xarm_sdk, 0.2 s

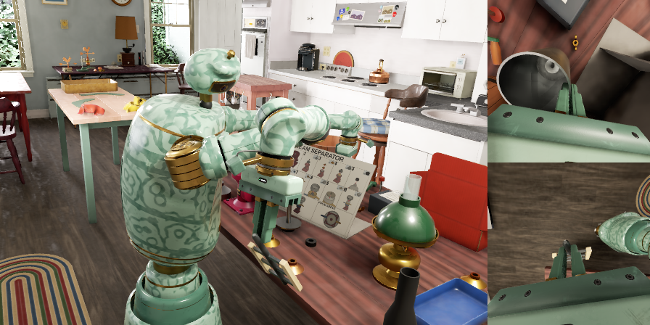R 273 -506 337, -11 -14 -98, -74 67 -1, 10. L 638 379 151, 0 0 -100, -55 -83 0, 3. Base. Camera 239 -1184 709, -1 95 -32, 100 2 4
right.set_servo_cartesian([272.9, -506.1, 337.3, -179.4, -10.0, -132.0])
right.set_gripper_position(78)
left.set_servo_cartesian([637.6, 379.2, 150.8, 179.9, -0.1, -33.4])
left.set_gripper_position(26)
base.move(0.0, 0.0, 0.0)

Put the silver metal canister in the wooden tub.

right.set_servo_cartesian([272.3, -506.2, 337.6, -179.3, -9.9, -132.0])
right.set_gripper_position(3)
left.set_servo_cartesian([634.4, 370.8, 198.0, 179.9, 0.0, -34.0])
left.set_gripper_position(0)
base.move(-0.1, 0.0, 0.0)
